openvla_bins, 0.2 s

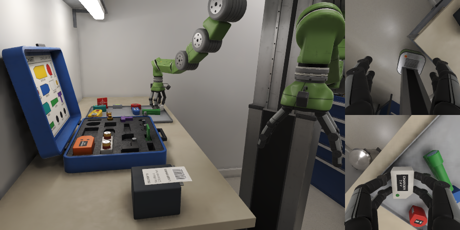R -95 -63 1511, -3 96 26, -51 21 -83, 42, tips 19 -29 146, 18 29 146, -18 29 147, -18 -29 146. L 278 74 523, -3 97 26, -80 -17 57, 126, tips 18 74 147, 18 -74 147, -18 -74 147, -18 74 147. Base. Camera 1225, 3 -97 -26

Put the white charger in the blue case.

127 111 118 128 123 126 56 128 128 128 128 128 128 128 128 128 128 128 128 128 128 128 128 128 128 255 128 128 128 128 128 128 128 128 128 128 128 128 128 128 128
